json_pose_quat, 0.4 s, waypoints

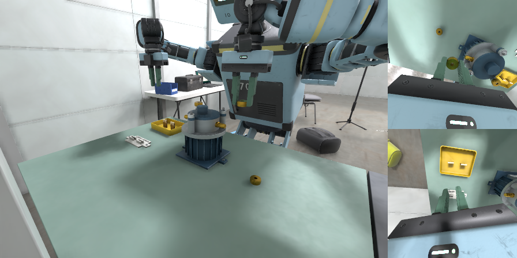R 429 -297 221, -1 0 -100, -30 95 0, 18. L 480 131 211, 1 0 -100, 13 -99 0, 28. Base. Camera 915 335 311, -71 -61 -36, -65 76 -1
{"right": {"position": [0.429, -0.297, 0.221], "rotation": [0.003, 0.152, -0.988, 0.000], "gripper": 0.018}, "left": {"position": [0.480, 0.131, 0.211], "rotation": [0.002, 0.998, 0.064, 0.002], "gripper": 0.028}, "base": [0.000, 0.000, 0.000]}

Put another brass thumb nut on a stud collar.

{"left": {"position": [0.519, 0.040, 0.213], "rotation": [0.003, 0.947, 0.322, 0.006], "gripper": 0.022}}
